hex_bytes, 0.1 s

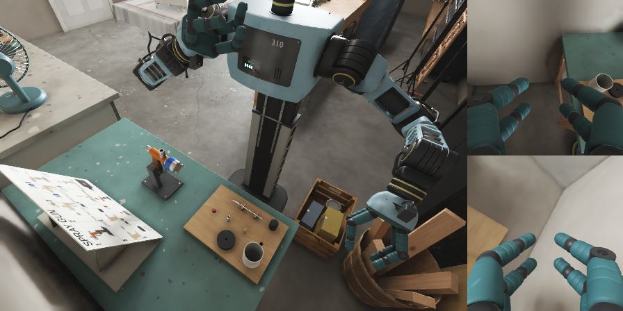R -1 115 389, 58 -58 -58, -82 -44 -37, 22, tips 19 -19 131, 19 19 131, -19 19 131, -19 -19 131. L 293 468 152, -44 71 -55, -78 0 63, 39, tips 19 28 131, 19 -27 131, -19 -27 131, -19 27 131. Base. Camera 1559, 3 75 66, 100 -4 0

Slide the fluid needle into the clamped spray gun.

80159585A9F48E3655CE4800800800800800800800800800800800800800800800800800800A73800800800800800800800800800800800800800800800
